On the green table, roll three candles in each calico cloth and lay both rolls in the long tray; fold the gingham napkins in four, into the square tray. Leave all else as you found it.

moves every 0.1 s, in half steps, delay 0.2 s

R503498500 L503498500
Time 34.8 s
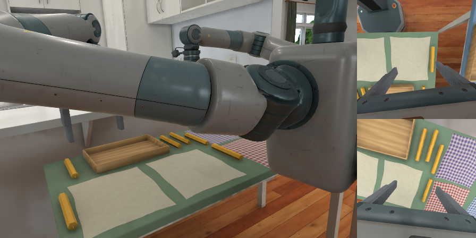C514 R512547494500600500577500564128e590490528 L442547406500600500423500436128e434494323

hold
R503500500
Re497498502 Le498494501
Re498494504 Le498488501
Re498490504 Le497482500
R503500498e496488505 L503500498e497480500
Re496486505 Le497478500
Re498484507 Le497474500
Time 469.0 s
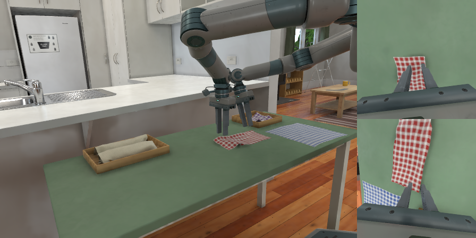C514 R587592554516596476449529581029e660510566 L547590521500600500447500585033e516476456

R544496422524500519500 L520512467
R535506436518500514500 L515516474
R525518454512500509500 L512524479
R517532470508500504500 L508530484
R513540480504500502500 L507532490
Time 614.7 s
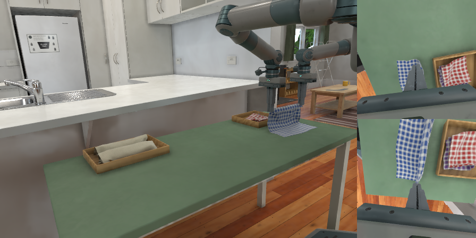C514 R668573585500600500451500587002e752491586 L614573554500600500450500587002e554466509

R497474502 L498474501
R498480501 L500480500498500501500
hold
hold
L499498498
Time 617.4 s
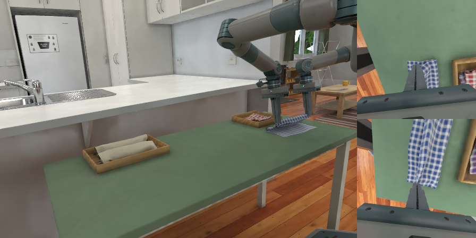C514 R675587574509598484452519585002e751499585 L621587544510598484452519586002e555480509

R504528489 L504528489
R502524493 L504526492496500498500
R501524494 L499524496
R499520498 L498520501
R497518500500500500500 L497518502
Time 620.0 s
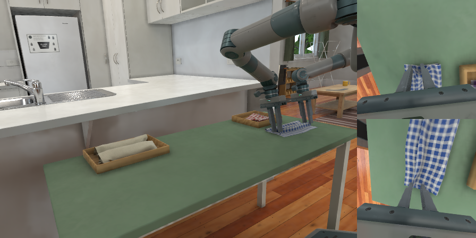C514 R675597574512597478452526584029e747503584 L620597544513597478452525584026e557488509

R498462501509500506500 L497464500509500506500
R497460500510502507503 L498462501510500507500
R498462494512506506500 L498462507510504507500
R499464488511512504500 L498464514511512504503
R499464478511520504500 L495464524511522504500e507466510
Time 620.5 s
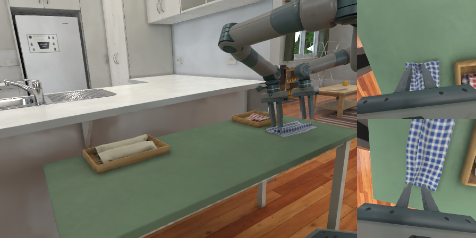C514 R674590574508598484452518586032e750500584 L620590544508598485452517586030e556482509

R500464470511528504500 L496464531511530504500e516470515
R501466464510534503500 L498466537511534504500e520470517
R500468463510536503503 L498468537510536503500
R499474466507532502500 L498476531507530502500
R498482474504524502500 L498482524506524501500
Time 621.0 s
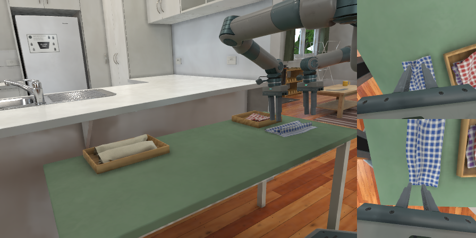C514 R675583569503600491469510595035e755498583 L620583551503600491470510595033e558475512

R500490483501514502500 L500488513
R500494490
L500496500
hold
hold
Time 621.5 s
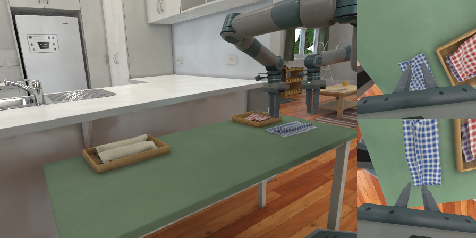C514 R674581566501600492480508598035e756498583 L620581554502600493480507598033e559473512

R498498494502504499500 L501500502501504502500
R496498491502510499500 L502500506501508502500
R494500485503516500500 L504500515503516500500
R490500480504524499500 L507500522503524500500
R487500472504532499500e482510503 L508500531504532499500
R483500468504538499500 L510500537504538499500
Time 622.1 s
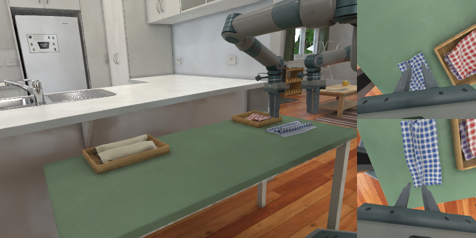C514 R674581564501600494488507599035e755499583 L620581557501600494487506599033e561474513

R481500464504542499500 L513500540506542501500
R479500461504546499500 L514500542506546501500
R477500462504548499500 L517500542506548501500e533506518
R477502462504548499500 L517500540504548499500e537506520
R476502468504546499500 L521502534504546499500
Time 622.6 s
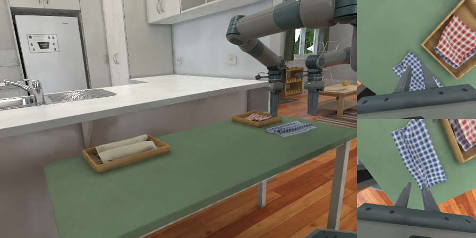C514 R670581558500600496514504599035e751502583 L622581564500600496514504599033e565475516

R477502470503544500500 L520502530504544499500
R476506475503542500500 L522504523503544500500
R474508479503542500500 L523504520503542500500
R472510483502544499500 L525506516502542499500
R469514488502544499500 L528508514502544499500
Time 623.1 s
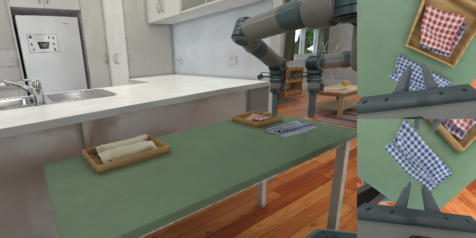C514 R665583552500600499548501588035e744510582 L627582572499600498548502588033e573477520

R467518490502546499500 L530510513502546499500
R466520491502546499500 L531510512502546499503
R465520494502544499500 L530512510502544499500e530514510
R466520495501540502500 L526512508502542499500
R469518496501536502500 L525510506502536499500
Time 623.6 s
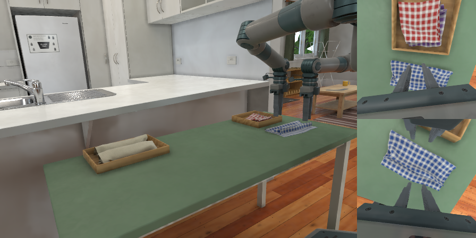C514 R658586550501600500573500568035e737517581 L633585575499600499573501568036e579480522

R473516498501532502500e475518494 L521508504502532499500
R479514498502524499500 L517506502503524500500
R486510498502516499500 L511504502503516500500
R492504499500510500500 L506500501502510499500
L502500499500504500500
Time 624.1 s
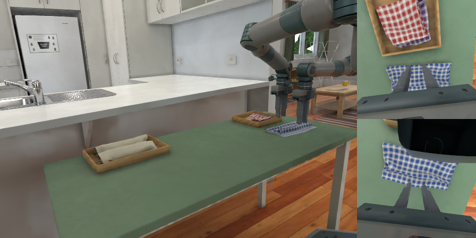C514 R653590550501600500586499552035e733520579 L637587576499600500586500552036e582482523

L500498497
hold
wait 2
R499502498 L499498498
R499508498
R497516500 L498496501
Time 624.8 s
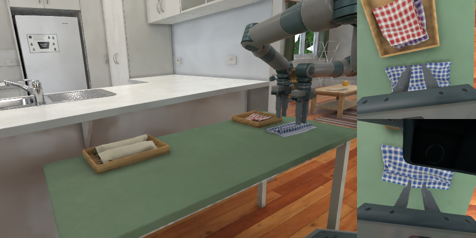C514 R653590550500600500587500549035e732521579 L638587576499600500587501549036e583482523

R497520500 L498496501
R497522502 L498496501
R497520502501498502500 L498498501500500497500
R497516502 L498498501
R495510504
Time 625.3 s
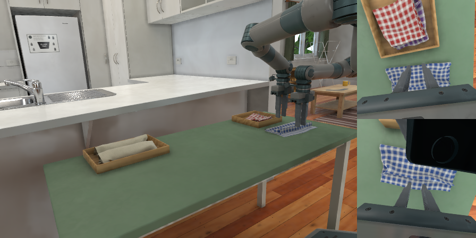C514 R652594551500600500587500549035e732523578 L637587577499600500587500549036e583483523

R495506504 L497498500
R495504506 L497498500
R495504506 L497498500
R495502506 L498498501
R495502506 L498498501
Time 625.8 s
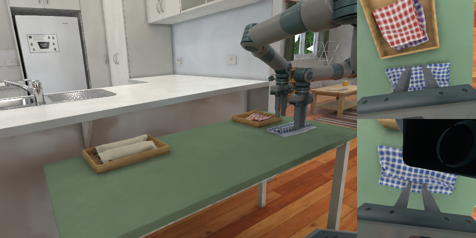C514 R652596552500600500587500550035e732523578 L637587578501600500587499549036e583483523

R493502508500500500497 L498498501
R493504508500500500496
R495504506 L497498500
R495504506500500500503 L497498500
R495504506 L497498502
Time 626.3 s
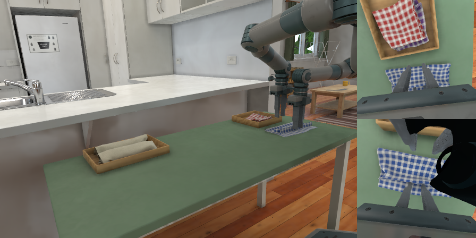C514 R650598554500600500587500550031e731523578 L637587578501600500587499549036e583483523

R495504506 L497498502
R496504505 L497498502
R495504504 L497498502
R495504504 L495496504
R495504504 L496496505
